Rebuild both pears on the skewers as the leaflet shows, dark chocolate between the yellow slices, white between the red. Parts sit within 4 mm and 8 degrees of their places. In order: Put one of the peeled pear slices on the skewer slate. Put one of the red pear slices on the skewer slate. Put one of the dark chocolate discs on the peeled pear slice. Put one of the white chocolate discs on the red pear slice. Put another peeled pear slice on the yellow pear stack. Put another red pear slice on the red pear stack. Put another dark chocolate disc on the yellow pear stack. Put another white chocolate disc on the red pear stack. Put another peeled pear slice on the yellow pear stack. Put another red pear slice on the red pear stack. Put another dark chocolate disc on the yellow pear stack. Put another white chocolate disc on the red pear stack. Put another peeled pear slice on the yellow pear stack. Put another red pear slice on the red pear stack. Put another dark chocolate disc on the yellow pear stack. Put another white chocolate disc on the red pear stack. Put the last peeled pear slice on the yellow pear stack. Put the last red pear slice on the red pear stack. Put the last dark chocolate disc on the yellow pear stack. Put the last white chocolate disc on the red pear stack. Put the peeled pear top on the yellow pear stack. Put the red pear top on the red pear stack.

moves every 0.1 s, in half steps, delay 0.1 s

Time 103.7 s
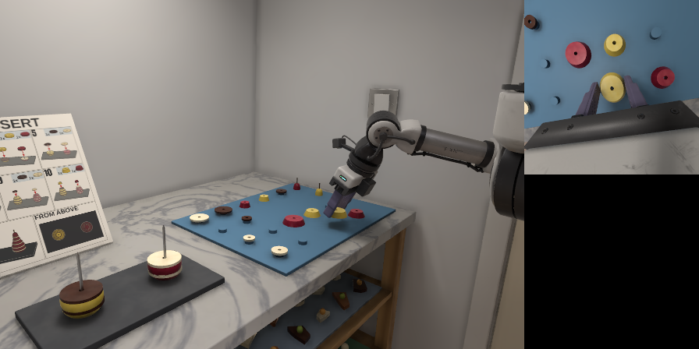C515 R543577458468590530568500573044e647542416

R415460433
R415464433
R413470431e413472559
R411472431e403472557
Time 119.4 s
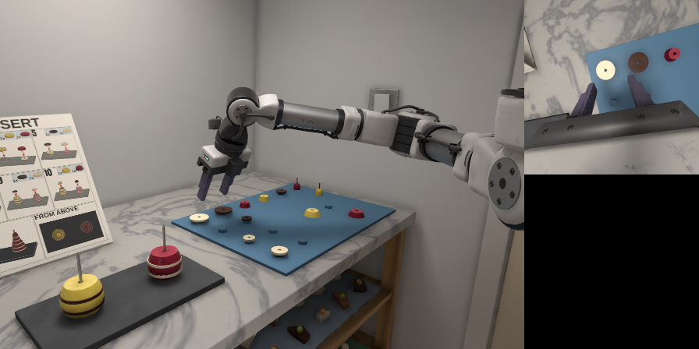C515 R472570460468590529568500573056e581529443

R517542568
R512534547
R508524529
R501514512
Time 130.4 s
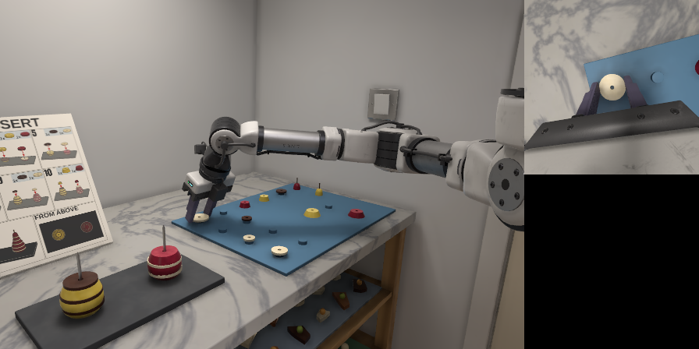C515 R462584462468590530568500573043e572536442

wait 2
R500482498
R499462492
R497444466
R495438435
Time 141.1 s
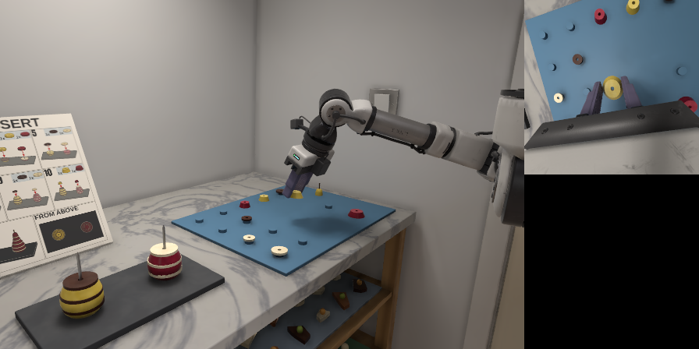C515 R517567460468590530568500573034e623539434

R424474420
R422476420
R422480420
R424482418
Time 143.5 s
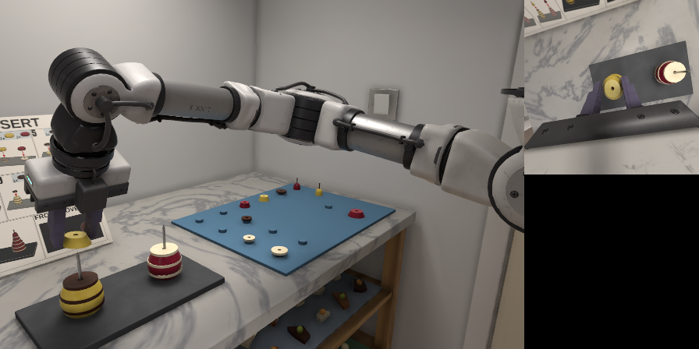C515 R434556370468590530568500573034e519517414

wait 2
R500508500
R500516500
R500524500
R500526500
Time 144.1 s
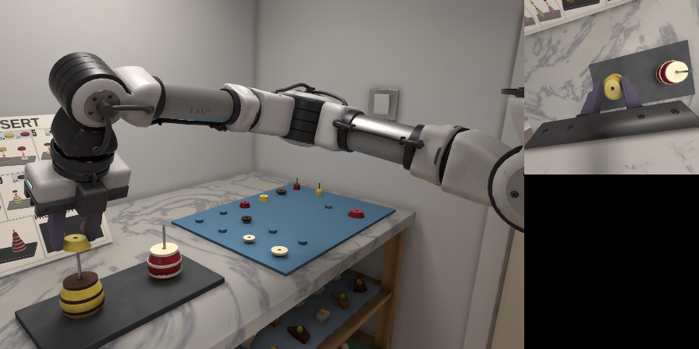C515 R434558370468590530568500573034e519518414

R500536500
R500544500
R500544500
R500534500
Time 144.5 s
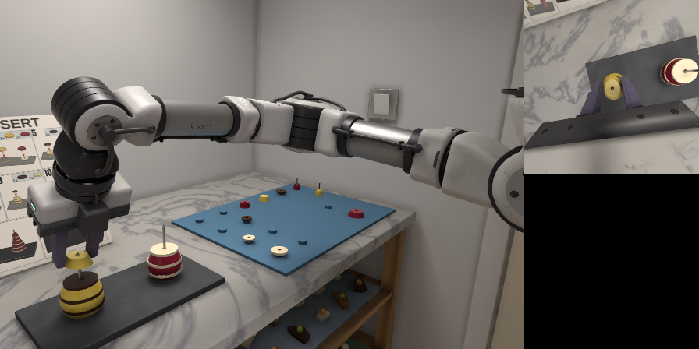C515 R434565370468590530568500573034e519521414

R500522500
R500510500500500500522
R500502500
hold
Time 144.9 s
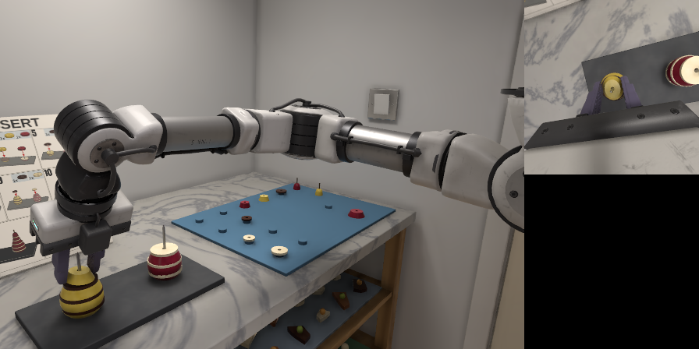C515 R434570370468590530568500573034e519524415

hold
hold
hold
hold
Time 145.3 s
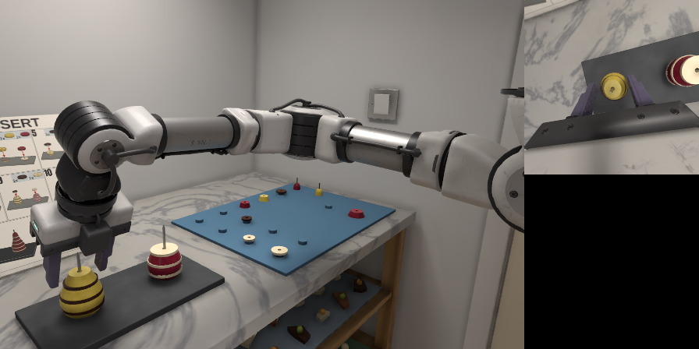C515 R434570370468590530568500573056e519524415

hold
R500482500
R502460500
R509432507
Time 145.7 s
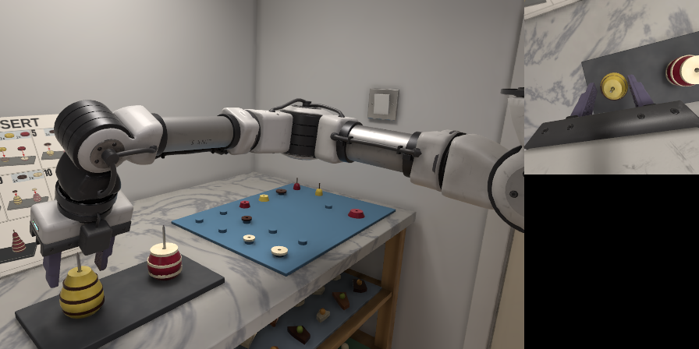C515 R434569370468590530568500573056e519523415

R523416518
R543416538e540466531
R566432555e566460549
R581454569e588454559
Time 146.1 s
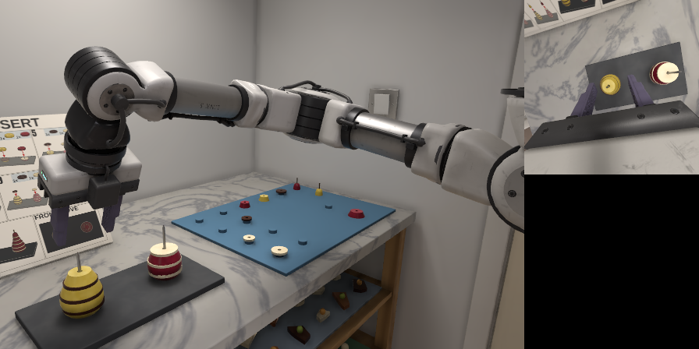C515 R439554374467590530568500573056e523516418

R589470573
R593486574
R592496575
R592502577
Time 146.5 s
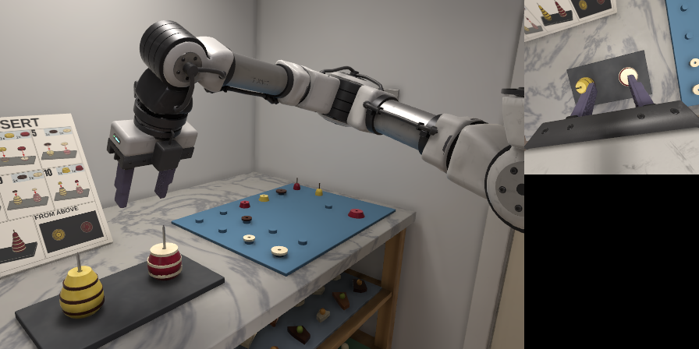C515 R456547388467590530568500573056e542510430

R592506575
R592510575
R592514575
R592518575
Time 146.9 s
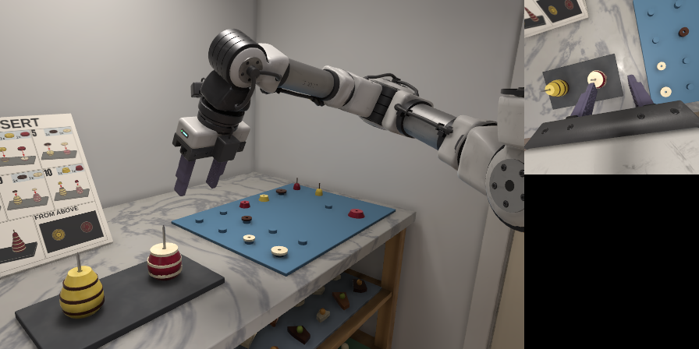C515 R477548406468590530568500573056e571514441

R590518575500500500500e623544512
R590520575e624546502
R590522575
R590524575
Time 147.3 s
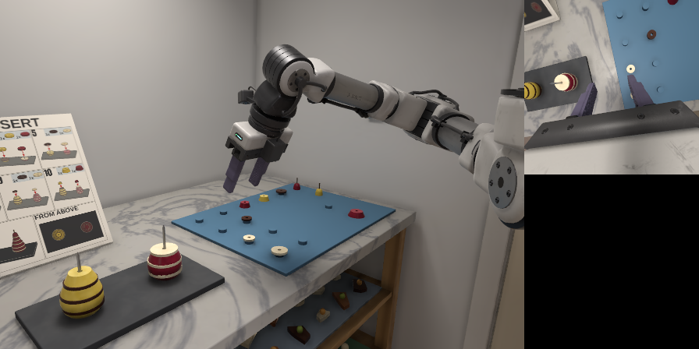C515 R493551420467590530568500573056e591521442

R589524573
R591528573
R591528573
R589530573
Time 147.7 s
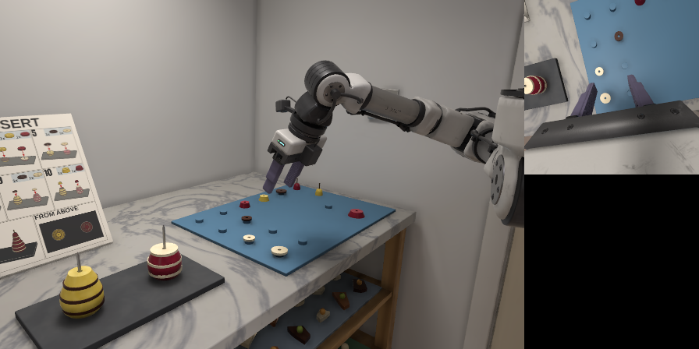C515 R511556435468590530568500573056e615529437

R589530573
R589532573
R589534573
R589536571
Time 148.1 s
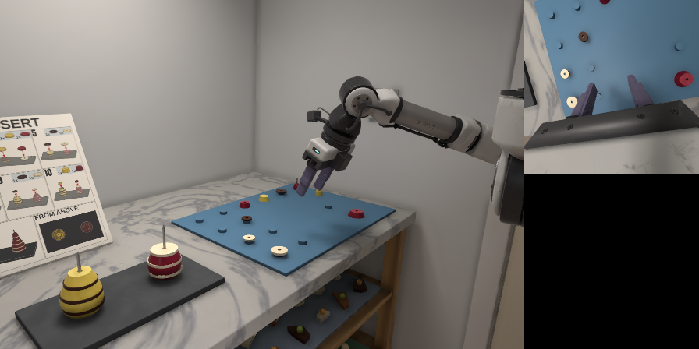C515 R529563450468590530568500573056e634538427

R589538571
R587540571
R583540569
R574540560e529534460
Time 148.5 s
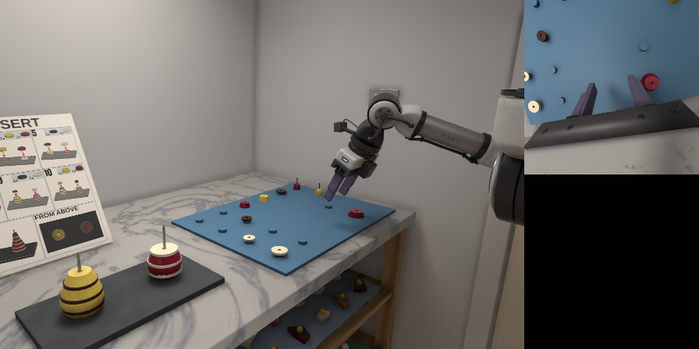C515 R547570465468590530568500573056e646545416

R562536549
R543532534
R526524522
R511514511
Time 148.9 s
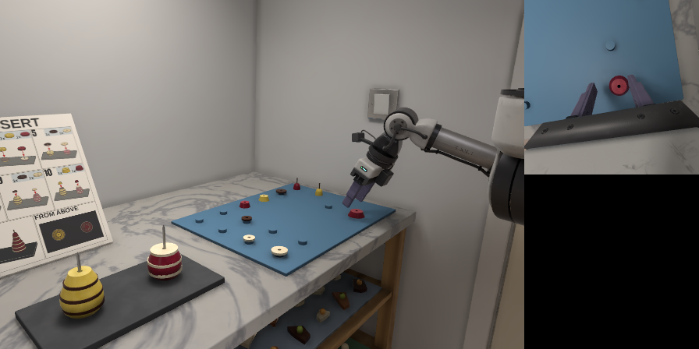C515 R560578476468590529568500573056e651550410

hold
hold
hold
hold
R500510500
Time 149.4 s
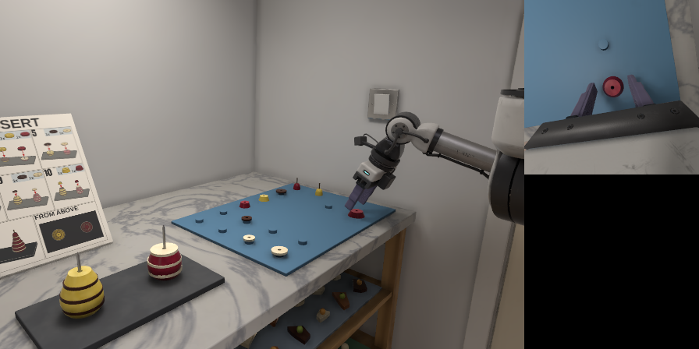C515 R561580477468590530568500573056e651551409

R500520498
R500530498
R500530500
R500522500
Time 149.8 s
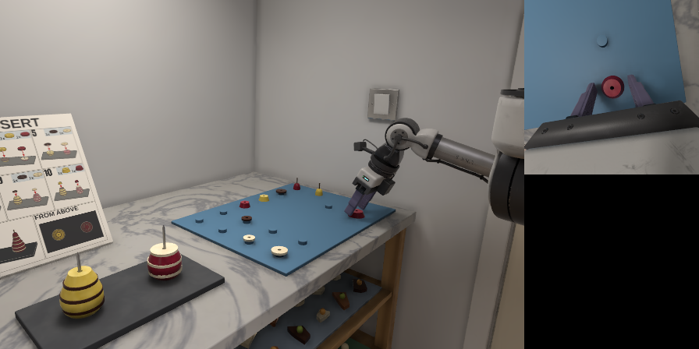C515 R561584477468590530568500573056e651553408

R500512500
R500510500
R500510500498500500477
hold
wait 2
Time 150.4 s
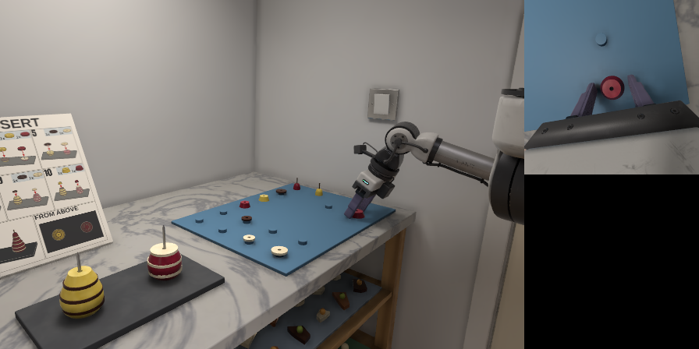C515 R561585477468590531568499573056e651554407

hold
hold
hold
hold
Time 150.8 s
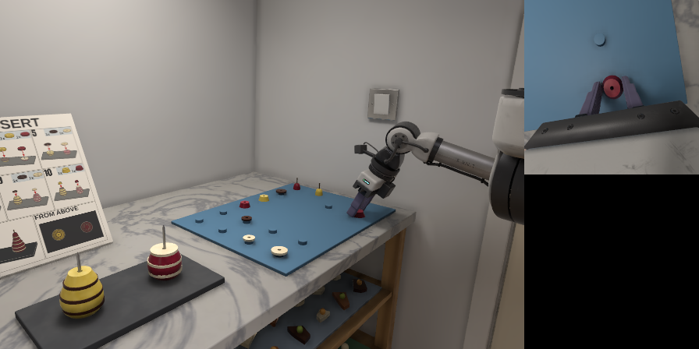C515 R562585477468590531568499573035e651554407

R496508498
R496502498
R496496498498500502500
R496490498
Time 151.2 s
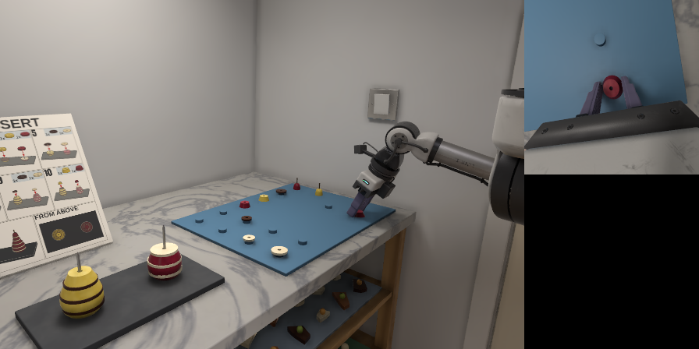C515 R562585477468590531568499573034e651554408

R498488498
R500490500
hold
hold
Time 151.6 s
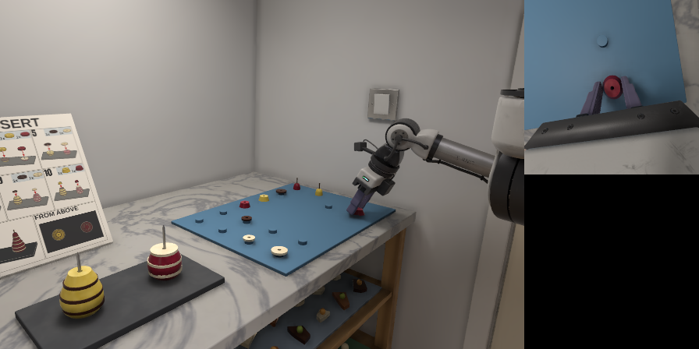C515 R561583477468590530568500573034e651553408

hold
hold
R492486493
R479472484
R457460466
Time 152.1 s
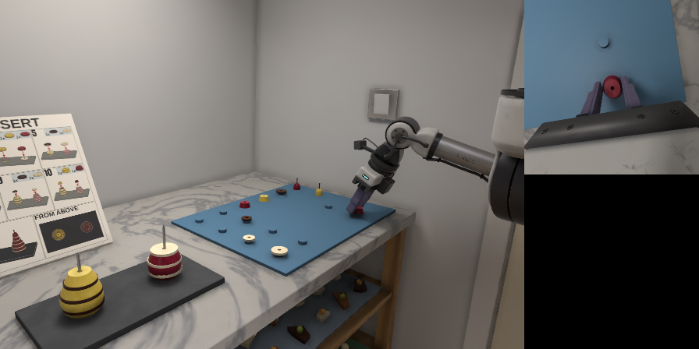C515 R560581476467590530568500573034e651553408

R434458451
R419460437
R411464433
R409468431
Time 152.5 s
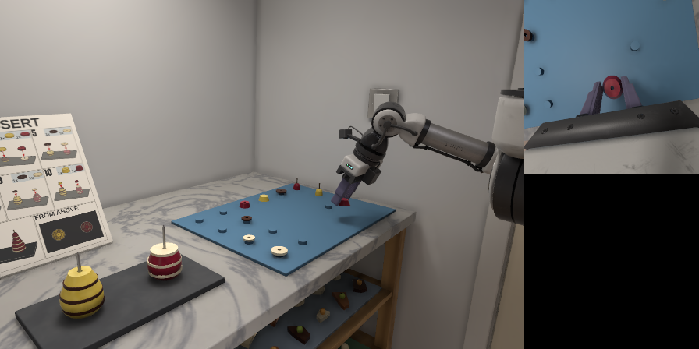C515 R547573465468590530568500573034e647548414

R409470431e437476557
R409474431e433478557
R409476431e421474558
R407476430e413470557
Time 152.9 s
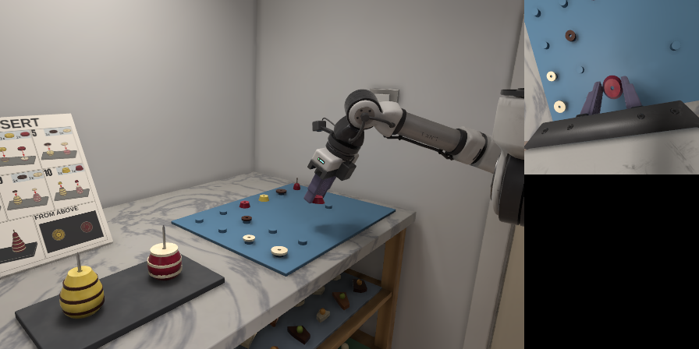C515 R528567451468590530568500573034e636542426

R407476428
R407478428
R407480428
R407482430
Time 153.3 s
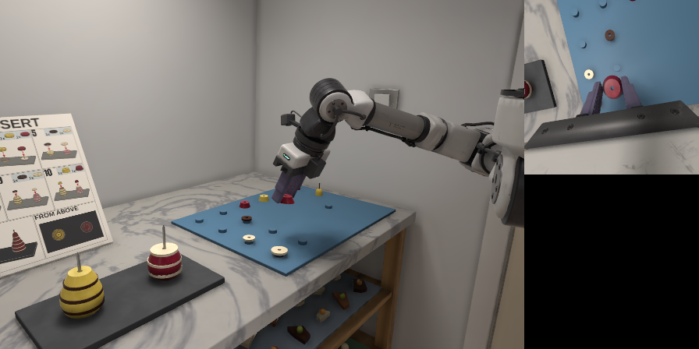C515 R510562436468590530568500573034e617536437

R407482430
R407484428
R407484428
R407486428498500500500e372474500
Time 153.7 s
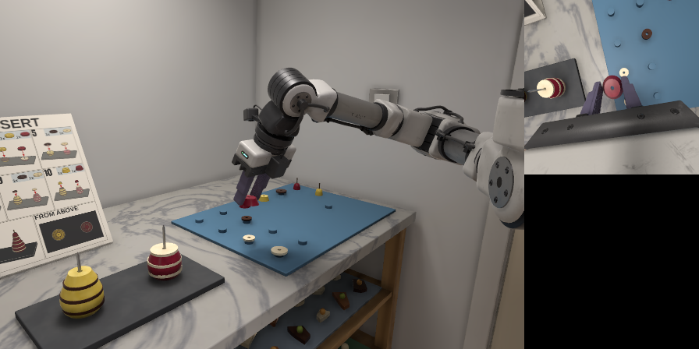C515 R491559421468590530568500573034e592528442

R407486428e374478492
R407490428500500500500e375478482
R409492431e382480475
R419496437
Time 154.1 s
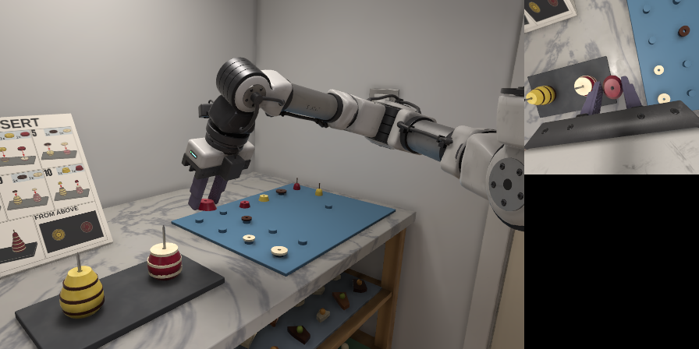C515 R472556407468590530569500573034e566523441

R432498446
R451504462
R468508475
R485506489
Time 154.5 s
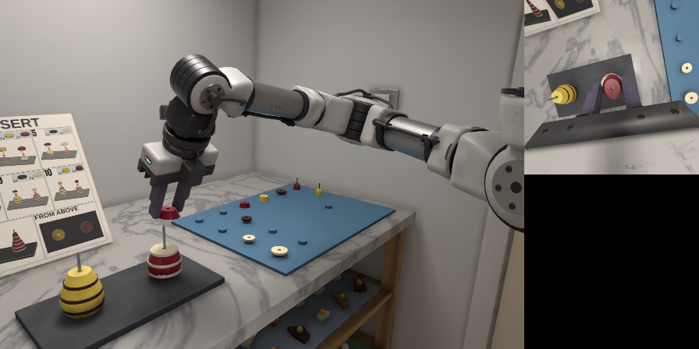C515 R460556397468590530569500573034e549520435

hold
hold
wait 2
R500508500
R502516500
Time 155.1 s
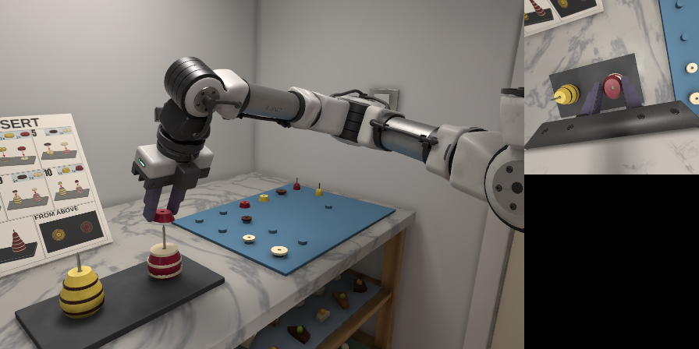C515 R458557396468590530568500573034e547521434

R502522502
R500526502
R500536500
R500544500
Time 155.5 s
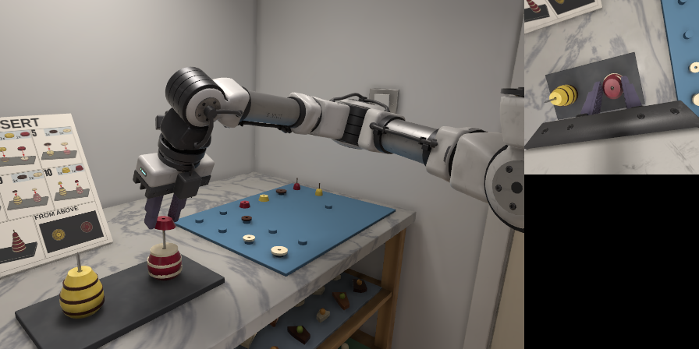C515 R459561396468590530568500573034e547523435

R500542500
R500532500
R500520498
R500510500500500500522
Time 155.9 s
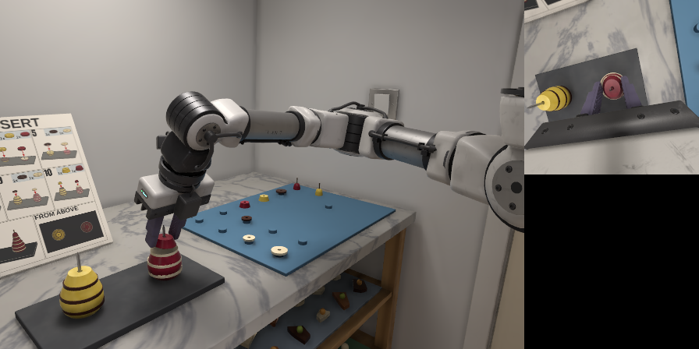C515 R459569396468590530568500573034e547526435

hold
hold
hold
hold
